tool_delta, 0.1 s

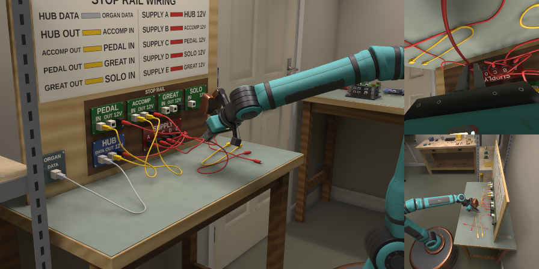R 21 422 1479, -49 65 58, -76 1 -65, 10. Base. Camera 1374, 0 27 96, 100 -1 0

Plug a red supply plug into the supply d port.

R479516534483500487490 B500500500
